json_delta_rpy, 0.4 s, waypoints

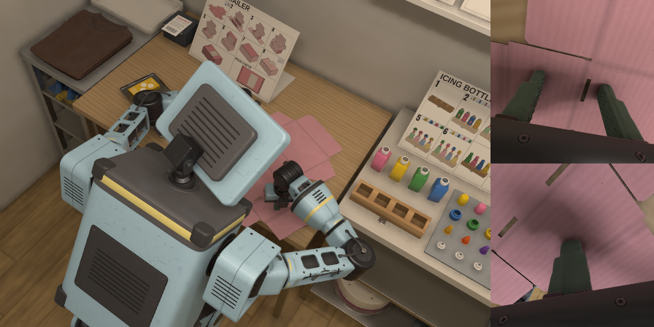R 439 -154 15, 4 7 -100, 62 -78 -3, 0. L 594 110 15, 1 0 -100, -36 -93 0, 60. Base. Camera -382 -461 1445, 51 28 -81, 56 -82 7

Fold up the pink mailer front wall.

{"right": {"position": {"x": 30.5, "y": -19.1, "z": -4.6}, "rotation": {"roll": -0.4, "pitch": 0.2, "yaw": 15.3}}, "left": {"position": {"x": -49.5, "y": 13.1, "z": -4.9}, "rotation": {"roll": 0.4, "pitch": 0.6, "yaw": 16.5}}, "base": {"forward": -0.1, "left": 0.0, "turn_left": 0.0}}
